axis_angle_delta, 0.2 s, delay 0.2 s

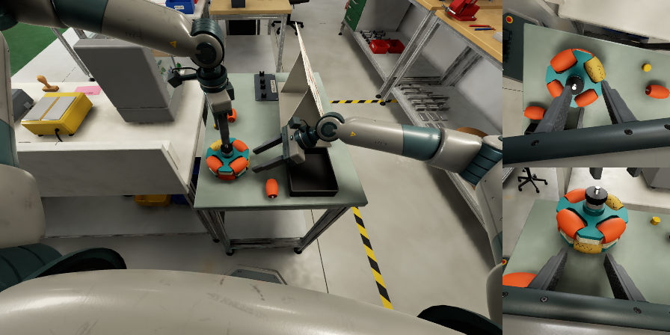R 523 50 40, -8 76 -64, 99 11 0, 69. L 535 162 143, 1 0 -100, 87 49 1, 56. Base. Head 8 56. Camera 126 11 590, 55 8 -83, 15 -99 0

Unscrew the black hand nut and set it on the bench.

right position: 0.0 0.0 0.0
left position: -2.2 -1.2 -0.9; rotation: -0.06 0.38 -0.92 1.7
base: 0.0 0.0 0.0
